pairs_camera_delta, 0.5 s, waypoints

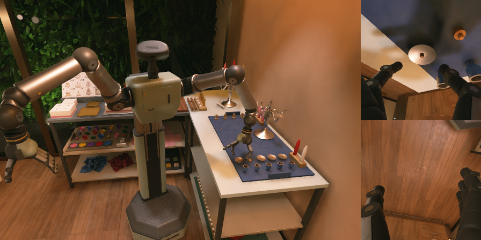R -551 196 790, -1 88 48, 89 -21 40, 126, tips 0 -75 145, 23 74 147, 0 74 147, -23 74 147. L 381 225 1357, -20 96 21, 85 28 -45, 64, tips 0 42 145, 23 -102 129, 0 -40 147, -23 -103 129. Base. Camera 914, 1 -88 -48

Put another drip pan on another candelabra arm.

R: position x=+0 y=+0 z=+0 rotation rx=-0.1 ry=+0.0 rz=+0.0 | L: position x=+0 y=+25 z=+14 rotation rx=-0.1 ry=-0.2 rz=+0.4 grip=-13 thumb thumb_x=+0 thumb_y=-5 thumb_z=+0 index index_x=+0 index_y=+0 index_z=+0 middle middle_x=+0 middle_y=+9 middle_z=+0 ring ring_x=+0 ring_y=+0 ring_z=+0 | base forward=+0 left=+0 turn_left=+0.0
